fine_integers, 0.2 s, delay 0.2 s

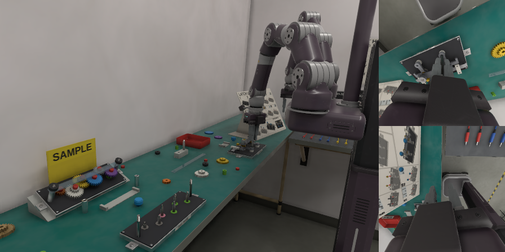R 238 -452 177, 0 0 -100, -98 -18 0, 31. L 318 -86 85, 0 0 -100, 58 82 0, 9. Base. Camera -48 1174 450, 48 -84 -24, -86 -51 4
23841,-45221,17672,24135,-20053,-17,3119,31796,-8590,8546,9471,29935,22,907,0,0,0

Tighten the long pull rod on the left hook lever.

23830,-45229,17670,24134,-20052,-18,3119,31792,-8583,8576,9338,29991,9,2407,-1,-23,0
